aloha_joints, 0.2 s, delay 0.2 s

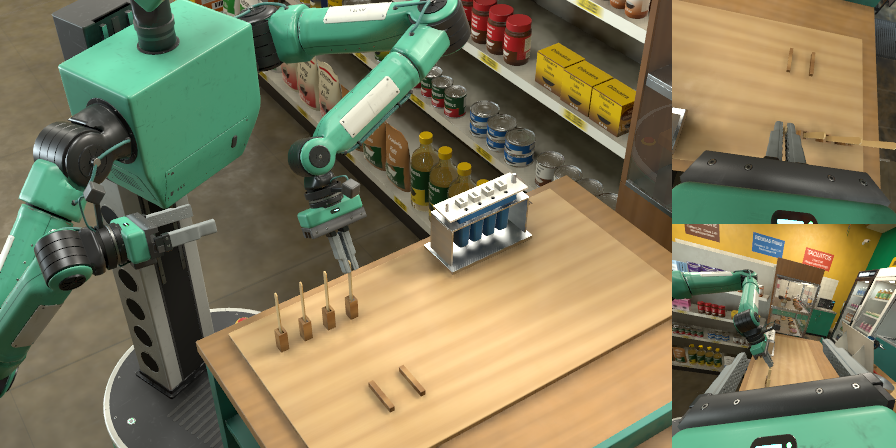R joints 10 51 27 132 -59 65 -47, 425 -283 376, 39 92 -7, 86 -34 38, 110. L joints 105 19 -108 121 -120 68 91, 517 -31 139, 51 -19 -84, -36 -93 0, 5. Torso joints 636. Base. Camera 1349 -999 1316, -51 57 -64, 78 63 -5
[1.837, 0.327, -1.892, 2.114, -2.087, 1.187, 1.583, 0.05, 0.183, 0.896, 0.480, 2.296, -1.036, 1.127, -0.817, 1.00, 0.636, 0.000, 0.000, 0.000]

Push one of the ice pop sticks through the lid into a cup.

[1.854, 0.330, -1.881, 2.113, -2.062, 1.189, 1.571, 0.00, 0.181, 0.895, 0.480, 2.297, -1.036, 1.127, -0.818, 1.00, 0.637, 0.000, 0.000, 0.000]
